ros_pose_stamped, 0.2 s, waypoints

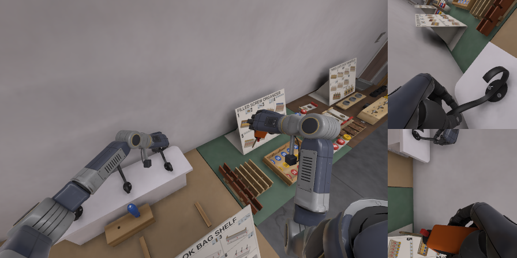R 512 -370 1245, 54 -38 -75, 57 82 0, 35, tips 3 21 123, 23 70 125, 5 72 125, -13 65 122, -27 66 109. L 630 44 1061, 32 11 -94, -31 95 0, 1, tips 15 -35 124, 16 -57 126, 7 -45 63, -10 -43 56, -22 -42 51. Base. Camera 115 -18 1707, 69 -14 -71, -20 -98 0
right_pose: {position: {x: 0.5123, y: -0.3698, z: 1.2445}, orientation: {x: 0.282, y: 0.892, z: -0.107, w: 0.338}}
right_gripper: {position: 0.0353}
right_thumb: {thumb_x: 0.0031, thumb_y: 0.0206, thumb_z: 0.1231}
right_index: {index_x: 0.0233, index_y: 0.0696, index_z: 0.1249}
right_middle: {middle_x: 0.0051, middle_y: 0.0723, middle_z: 0.1248}
right_ring: {ring_x: -0.0126, ring_y: 0.0647, ring_z: 0.1215}
right_little: {little_x: -0.0271, little_y: 0.0661, little_z: 0.1090}
left_pose: {position: {x: 0.6300, y: 0.0439, z: 1.0611}, orientation: {x: -0.155, y: 0.973, z: 0.029, w: 0.171}}
left_gripper: {position: 0.0008}
left_thumb: {thumb_x: 0.0152, thumb_y: -0.0350, thumb_z: 0.1242}
left_index: {index_x: 0.0159, index_y: -0.0568, index_z: 0.1256}
left_middle: {middle_x: 0.0067, middle_y: -0.0448, middle_z: 0.0627}
left_ring: {ring_x: -0.0104, ring_y: -0.0426, ring_z: 0.0556}
left_little: {little_x: -0.0219, little_y: -0.0417, little_z: 0.0506}
base: {forward: 0.0000, left: 0.0000, turn_left: 0.000}

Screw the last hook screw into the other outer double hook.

right_pose: {position: {x: 0.5119, y: -0.3695, z: 1.2455}, orientation: {x: 0.282, y: 0.892, z: -0.107, w: 0.338}}
right_gripper: {position: 0.0201}
right_thumb: {thumb_x: 0.0144, thumb_y: 0.0576, thumb_z: 0.1110}
right_index: {index_x: 0.0209, index_y: 0.0477, index_z: 0.1169}
right_middle: {middle_x: 0.0039, middle_y: 0.0583, middle_z: 0.1198}
right_ring: {ring_x: -0.0126, ring_y: 0.0649, ring_z: 0.1216}
right_little: {little_x: -0.0271, little_y: 0.0660, little_z: 0.1090}
left_pose: {position: {x: 0.6298, y: 0.0444, z: 1.0615}, orientation: {x: -0.154, y: 0.973, z: 0.029, w: 0.170}}
left_gripper: {position: 0.0001}
left_thumb: {thumb_x: 0.0162, thumb_y: -0.0619, thumb_z: 0.1126}
left_index: {index_x: 0.0219, index_y: -0.0288, index_z: 0.1117}
left_middle: {middle_x: 0.0066, middle_y: -0.0450, middle_z: 0.0632}
left_ring: {ring_x: -0.0107, ring_y: -0.0428, ring_z: 0.0554}
left_little: {little_x: -0.0214, little_y: -0.0417, little_z: 0.0505}
